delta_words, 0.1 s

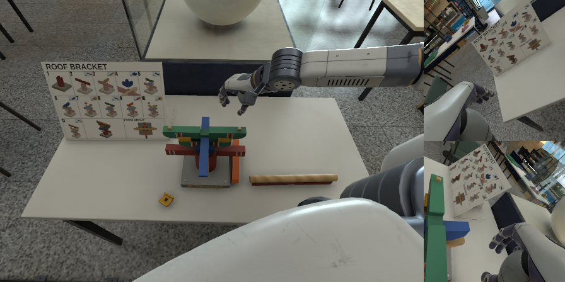R 65 469 463, -5 100 7, -74 -8 66, 41, tips 15 19 124, 23 75 125, 6 75 125, -10 40 66, -21 39 60. L -488 393 97, 0 100 0, 15 0 -99, 96, tips 15 12 123, 21 -106 124, 4 -106 125, -13 -107 122, -28 -104 102. Base. Camera 1438, 0 82 58, 100 0 0

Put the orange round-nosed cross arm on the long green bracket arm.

R right 14 down 39 away 2 ccw 11 tipleft 1 open 1t500500500i500500500m500500500r500500500l500500500 L right 0 B500500500
